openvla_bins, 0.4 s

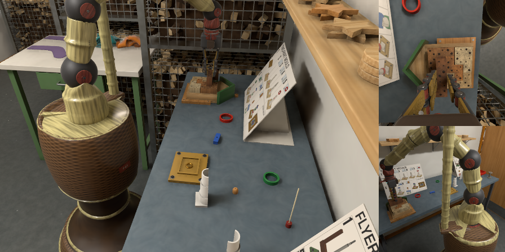R 100 -264 1424, 1 83 56, -99 -7 12, 24. Base. Camera 701, -1 -83 -56

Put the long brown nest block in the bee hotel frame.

128 143 138 128 128 128 0 128 128 128
